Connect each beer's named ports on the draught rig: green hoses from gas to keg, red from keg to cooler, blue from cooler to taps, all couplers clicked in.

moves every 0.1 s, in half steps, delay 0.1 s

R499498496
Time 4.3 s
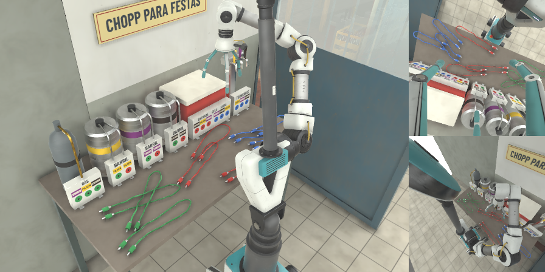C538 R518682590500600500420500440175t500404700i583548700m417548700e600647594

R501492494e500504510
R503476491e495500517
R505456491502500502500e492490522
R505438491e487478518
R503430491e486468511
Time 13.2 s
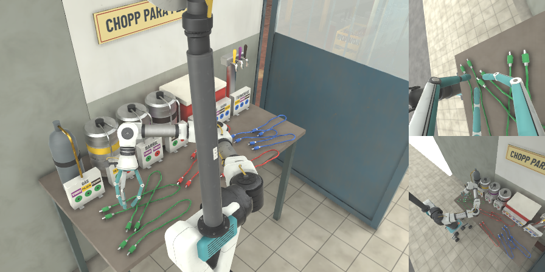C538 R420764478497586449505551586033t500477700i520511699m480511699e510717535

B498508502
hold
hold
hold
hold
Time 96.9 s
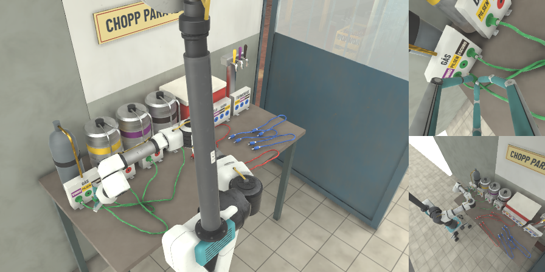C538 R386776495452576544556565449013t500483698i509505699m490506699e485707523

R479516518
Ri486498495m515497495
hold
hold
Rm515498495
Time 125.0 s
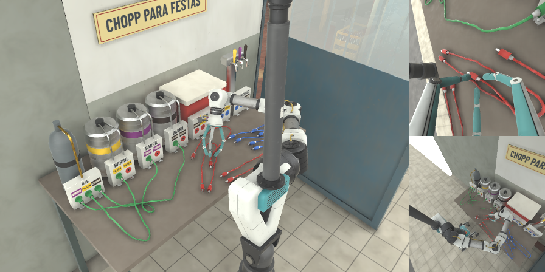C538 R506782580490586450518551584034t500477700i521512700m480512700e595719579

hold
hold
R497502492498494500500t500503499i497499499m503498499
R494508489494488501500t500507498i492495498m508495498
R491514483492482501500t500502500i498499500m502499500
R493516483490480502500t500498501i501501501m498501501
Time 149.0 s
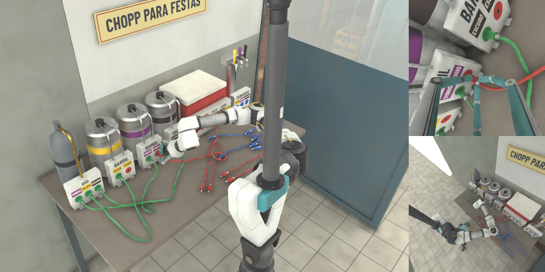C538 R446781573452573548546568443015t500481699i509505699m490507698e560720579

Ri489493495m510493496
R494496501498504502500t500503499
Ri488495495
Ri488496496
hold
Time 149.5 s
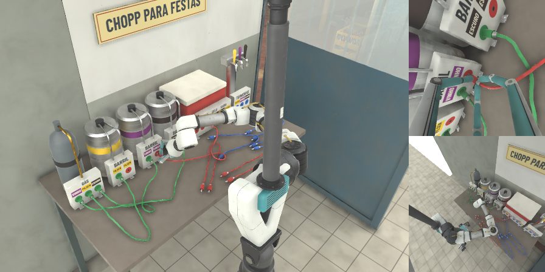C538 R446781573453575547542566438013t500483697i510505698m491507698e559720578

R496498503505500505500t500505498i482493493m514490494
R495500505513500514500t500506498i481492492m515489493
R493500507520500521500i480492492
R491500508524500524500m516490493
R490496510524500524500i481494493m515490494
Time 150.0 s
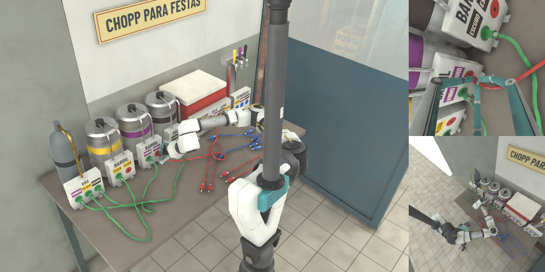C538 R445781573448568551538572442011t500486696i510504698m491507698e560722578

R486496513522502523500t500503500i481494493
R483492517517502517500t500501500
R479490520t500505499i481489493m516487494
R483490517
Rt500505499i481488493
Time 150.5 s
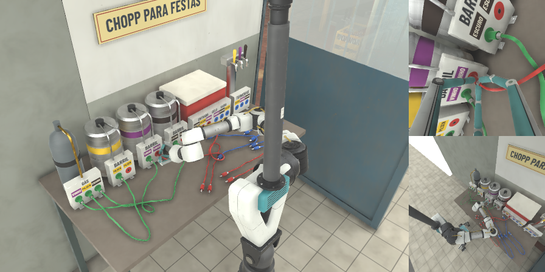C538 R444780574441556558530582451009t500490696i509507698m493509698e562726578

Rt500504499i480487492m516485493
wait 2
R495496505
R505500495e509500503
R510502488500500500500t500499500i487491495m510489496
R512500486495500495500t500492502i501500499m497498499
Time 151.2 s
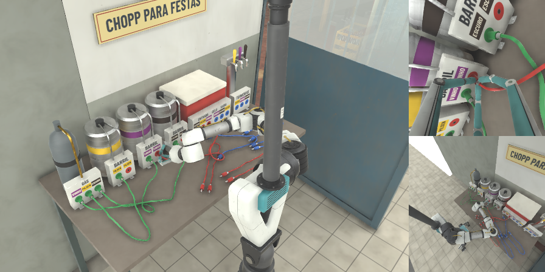C538 R444780574441556559529582451008t500490696i509505698m492507698e562726578

R508496488488500488500t500488503i510507501m489505501
R505494493483500483500t500489503i511509501m489507501
R500494498480500477500t500494501i510507501
R498490500478500477500i503502500
R501472496482500481500m499500500
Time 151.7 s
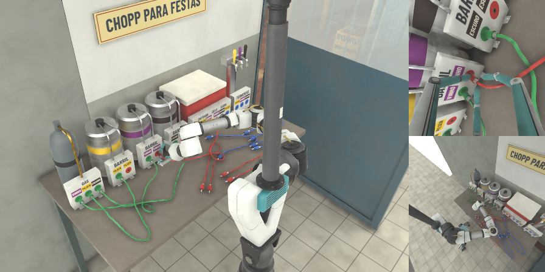C538 R446781573448567553537574443035t500476699i521512699m480512699e561723578

R508452490485500486500t500502500i498499500m502499500
R518432489488496490500t500503499i497498499m504497499e514458508
R529426491488490488500t500508498i491495497m510494497e526452510
R544432498482482479500t500501500i499499500m501499500
R560448508476474470500t500504499i494497499m505497499
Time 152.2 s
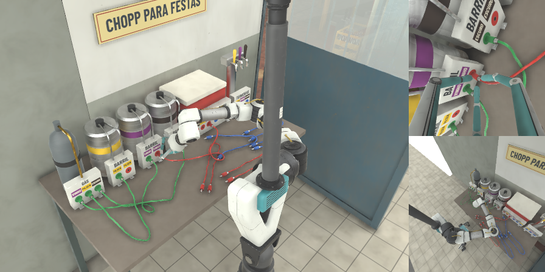C538 R449771571454577544546563437021t500482698i515509697m486508697e561716579

R585462524473464462500t500496502i504502502m495503502
R608470536473454460500t500497501
R630482551475450464500
R644490560480446469500
R654498567487446472500
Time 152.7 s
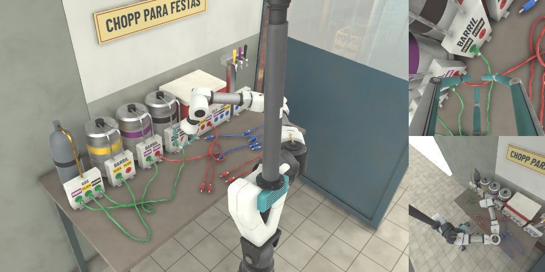C538 R470766576467593518575538445029t500479699i518510699m482511699e578710581

R658502568491446473500
R658504566493446471500
R654504567495448470500
R647504562497450472500
R638508557500452474500e570488480
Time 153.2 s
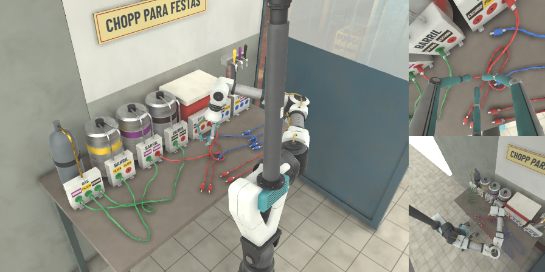C538 R503767589482598502595518476030t500478699i518510699m482511699e602709579

R622512548502458475500
R604518541502464477500
R582522530503472481500
R563522522502480486500
R539514512502488489500
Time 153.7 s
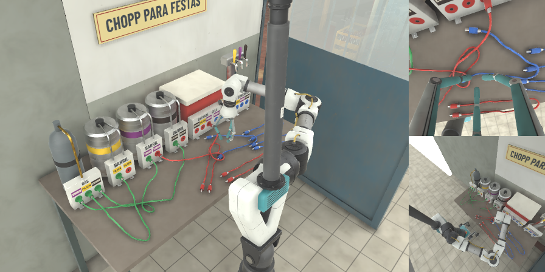C538 R527770598497600500600503502030t500478699i518510699m482511699e614707575

R519508505501494494500
hold
hold
R499498496
hold
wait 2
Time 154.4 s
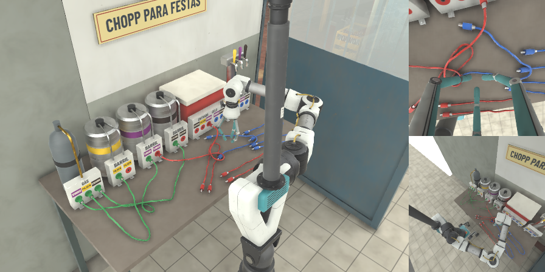C538 R531772600500600500600500506030t500478699i518510699m482511699e615708574

R499496496
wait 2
R495518497500502500500
R493542497500504500500
R491562497500506500500
R489568498500506500500
R491562497502506500500
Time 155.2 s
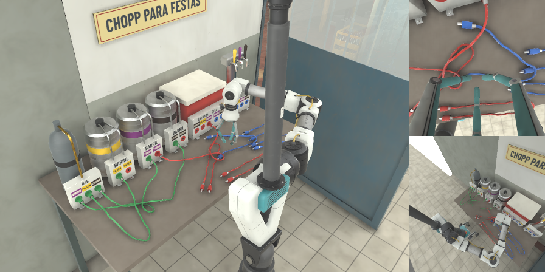C538 R530777600500600500600500504030t500478699i518510699m482511699e615709574

R493552497
R497542496
R499534496500502502500
R499530496
R500526498
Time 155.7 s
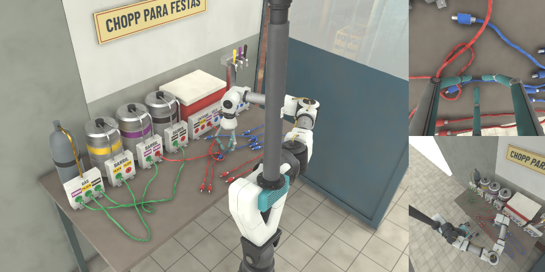C538 R528788599501600500600499502030t500478699i518510699m482511699e614712575

hold
hold
hold
Rt500504500i496498500m504498500
hold
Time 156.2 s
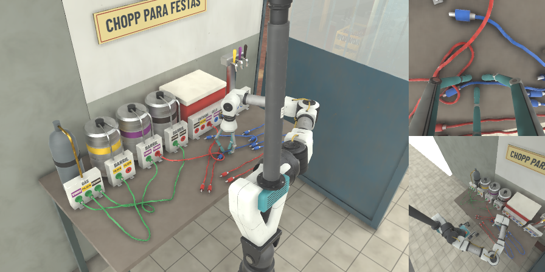C538 R528791600500600500600500501030t500478699i518510699m482511699e614713575

R500502498t500504500
Rt500504500i496498500m504498500
Rt500504500
Rt500504500i496498500m503498500
Rt500504500i497498500m503498500
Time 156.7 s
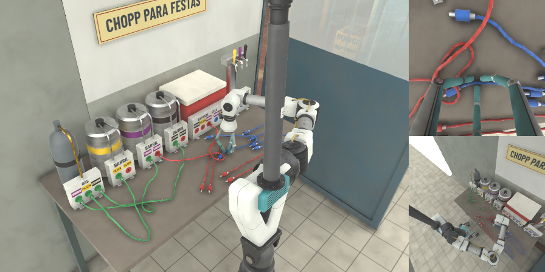C538 R528791600500600500600500501018t500485699i513508699m486508699e614713575

Rt500504500i497498500m503498500
Rt500504500i497498500m503498500
Rt500504500i497498500m503498500
Rt500504500i497498500m503498500
Rt500505500i496498500m504497500
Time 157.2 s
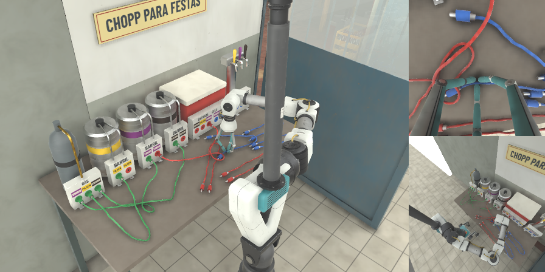C538 R528791600500600500600500501009t500490700i509505699m490507699e614713575

Rt500505500i496498500
Rt500506500i495497500m505497500
Rt500507499m505496499
Rt500508499i494496499m506496499
Rt500504499i493496499m503498499
Ri493496499
Ri492496498
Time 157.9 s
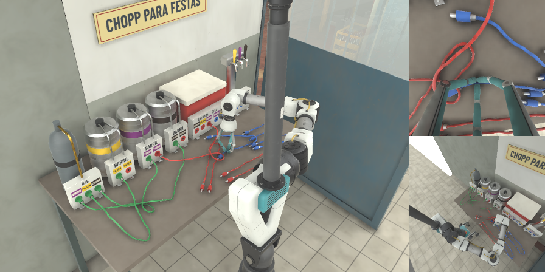C538 R528791600500600500600500501005t500493701i507504701m489507701e614713575

Rt500505498i495497498m505497498
Rt500511496i489494495m511493495
Rt500516494i483490492m518490493
Rt500518493i480489490m521487491
hold
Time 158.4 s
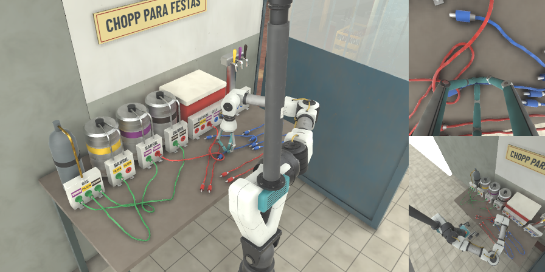C538 R528791600500600500600500501002t500495700i505502700m490507700e614713575

hold
hold
R510500490
R517498483
R530498473500496500500
R537498465500494500500
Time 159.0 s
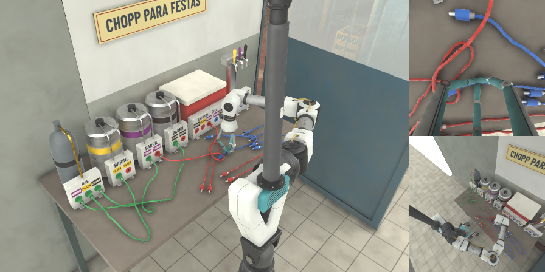C538 R529791599500600500600500501002t500495700i504502700m490507700e615713574

R541498465500492500500
R541498465500490500500
R541498465500490498500
R540498463500490498500m520487491
R541498465500492498500
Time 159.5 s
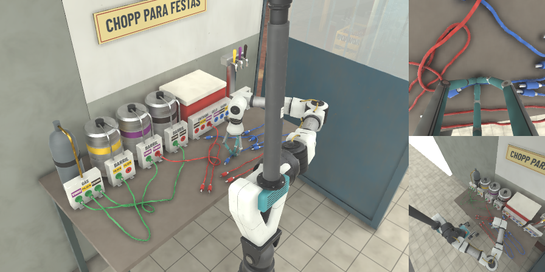C538 R537791592500600500600500507002t500495700i504502700m490507700e623712570

R537498467500492500500
R527498477
hold
R503498493
hold
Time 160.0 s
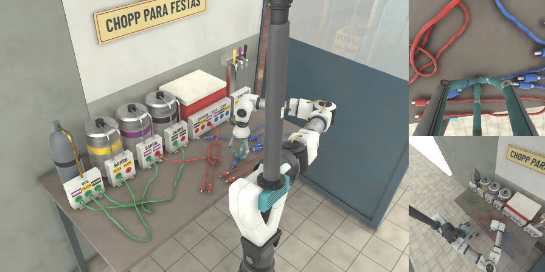C538 R543791587500600500599500511002t500495700i505502700m490507700e630710567

hold
R502482498
R502466502
R507446505
R510436512
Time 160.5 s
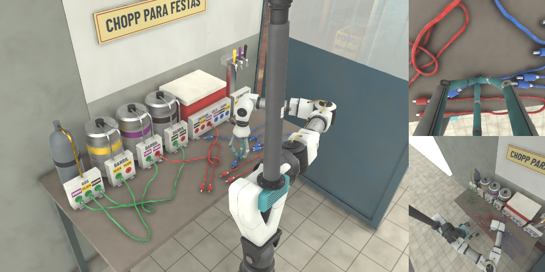C538 R543789587500600500599500511002t500495700i505502700m490507700e630710567

R519430529
R528430546
R536434565
R543440576
R548450587500502500500
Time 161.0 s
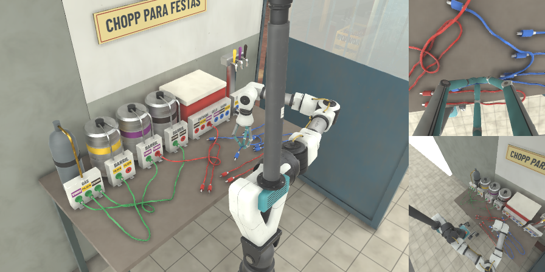C538 R548776594500600500599500511002t500495700i504502700m490507700e632707565

R549458593500504500500
R549470595500506500500
R549480597502508498500e491492508
R550492599502510498500
R550498601502512500500
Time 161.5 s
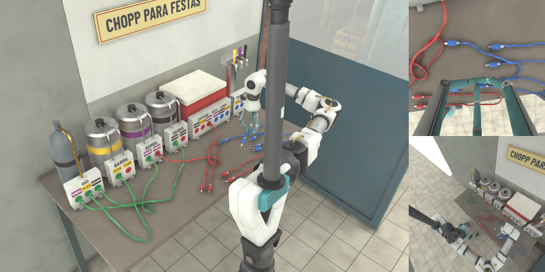C538 R557768613500600499600500509002t500495700i504502700m490507700e632706565

R548506601502514500500
R548510599502514500500
R547512595502514500500
R546516591502512500500
R544518588502512500500
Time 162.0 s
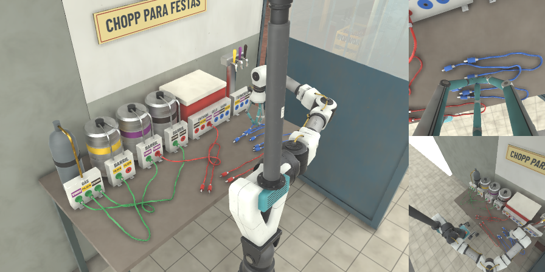C538 R567770634500600499600500499002t500495700i504502700m490507700e627706568

R543522584502512500500
R540524580502512500500
R538524577504512499500
R532520566504510499500
R527516550502508498500
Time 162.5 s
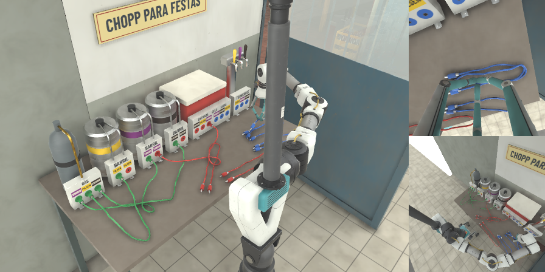C538 R576774652499600499600501491002t500495700i504502700m490507700e618707573

R517508529
R508502513
hold
R502498498504500499500
R499498496
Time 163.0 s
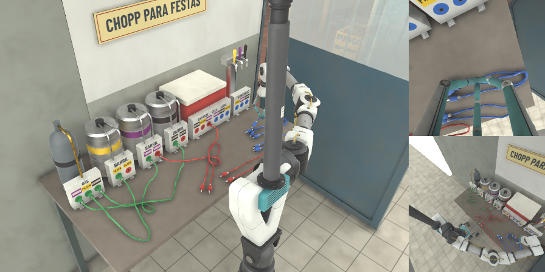C538 R580777659500600499599500487002t500495700i504502700m490507700e612708575

R499498496502500500500
hold
hold
R496476490
R494454487
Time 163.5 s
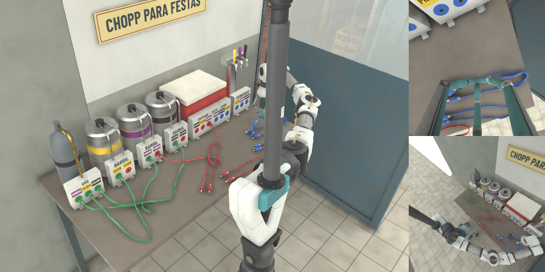C538 R580777660500600500599500487002t500495700i504502700m490507700e613708575

R486424480
R483406474
R479390471
R479384471
R477382472
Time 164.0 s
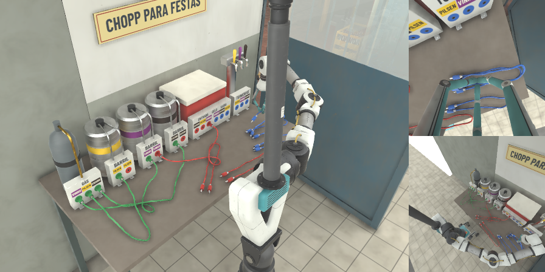C538 R577763656500600501599500487002t500495700i504502700m490507700e615704575

R477382472
R477382472
R479382473
R477382473
R477384473
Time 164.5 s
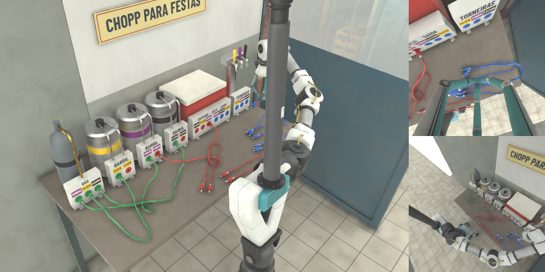C538 R573740652500600501599500487002t500495700i504502700m490507700e612696575

R475384474e465418498
R477384473e470400489
R480388477500500500500e469396483
R484398478e467410483
R487416482e467426485
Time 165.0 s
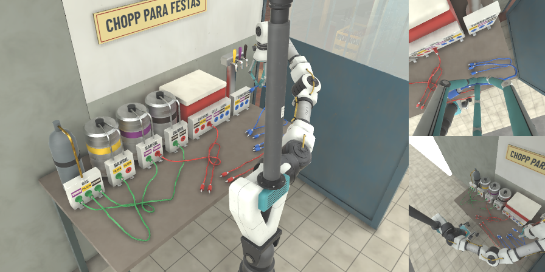C538 R568717647500600500599500488002t500495700i504502700m490507700e606681574

R489434486e468444489
R494458489e477466494
hold
hold
hold
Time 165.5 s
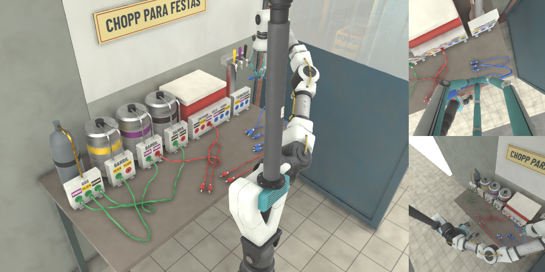C538 R566704645500600500599500488002t500495700i504502700m490507700e602669572

hold
hold
hold
hold
R501500494
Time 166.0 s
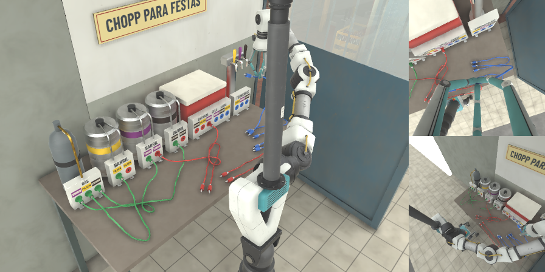C538 R566704645500600500599500488002t500495700i504502700m490507700e602669572

hold
hold
hold
hold
hold
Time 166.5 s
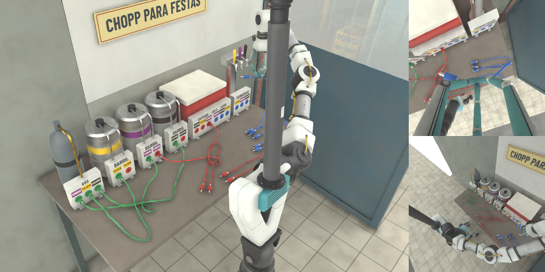C538 R566705645500600500599500488002t500495700i505502700m490507700e602670572

hold
hold
hold
hold
R497478492e483484497
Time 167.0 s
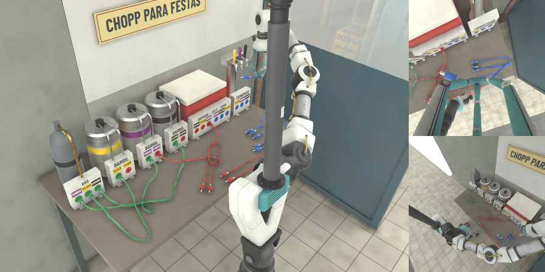C538 R566705645500600500599500488002t500495700i505502700m490507700e602670572

R492456489e470464491
R489432486e455444485
R485420482e444436481
R478418479500498500500e435436479
R468424477500494500500e431446479
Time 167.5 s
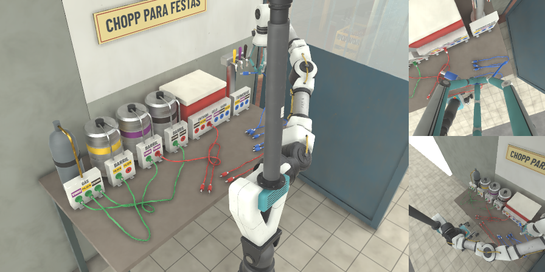C538 R564696644500600500599500488002t500495700i504502700m490507700e598662569

R453444476502486500500e441462488
R439466474502480500500e450478494
R429484474502476500500e460492501
R424494472500476500500
R420498473500474500500
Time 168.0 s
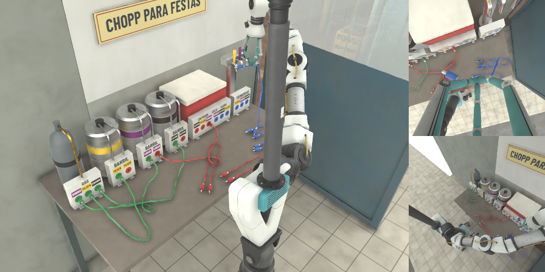C538 R555686640500600500600500497002t500495700i504502700m490507700e588653566

R422500473500474500500
R422502473500474500500
R424506472500476500500
R435520477500480502500
R450538482500484502500
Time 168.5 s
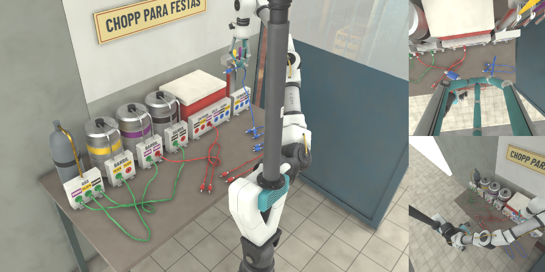C538 R539686636500600500599499515002t500495700i504502700m490507700e581652566

R472556489
R489564494
R495568497
R499568496
R502568498
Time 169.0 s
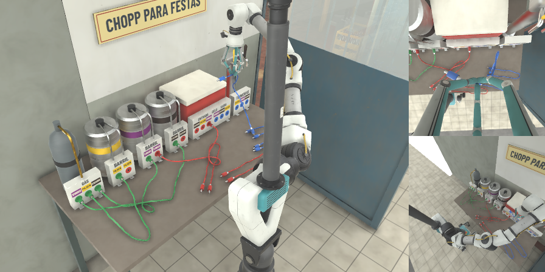C538 R532697634500600501598500522002t500495700i505502700m490507700e585656568

R504568497
R513572502
R519580503
R530586507e541558523
R536590508e546562520
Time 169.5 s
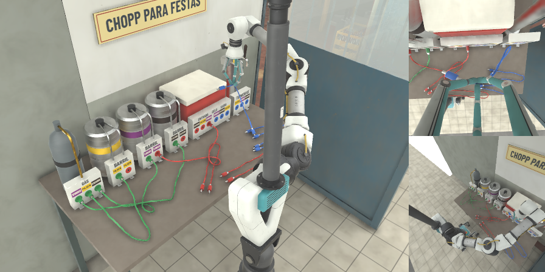C538 R533712635500600500598500522002t500495700i505502700m490507700e592662570

R542592511e544560519
R542592511500500500500
R542592507
R539592503e542560509
R540594497e546562506
